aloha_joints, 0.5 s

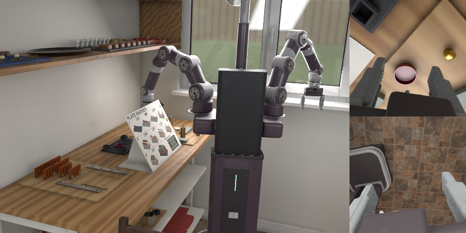R joints 47 18 6 112 0 43 -47, 304 -451 235, 0 0 -100, 0 -100 0, 94. L joints 55 31 31 91 -2 27 53, 284 513 81, -1 2 -100, 96 28 -1, 64. Torso joints 727. Base. Camera -1830 148 717, 96 9 -26, 10 -99 2
[0.959, 0.544, 0.539, 1.589, -0.038, 0.463, 0.930, 0.68, 0.823, 0.319, 0.103, 1.963, -0.002, 0.757, -0.822, 1.00, 0.727, 0.000, 0.000, 0.000]

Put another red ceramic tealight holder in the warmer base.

[0.871, 0.496, 0.591, 1.668, -0.021, 0.381, 1.098, 0.68, 0.824, 0.320, 0.103, 1.962, 0.000, 0.758, -0.824, 1.00, 0.727, 0.000, 0.000, 0.000]
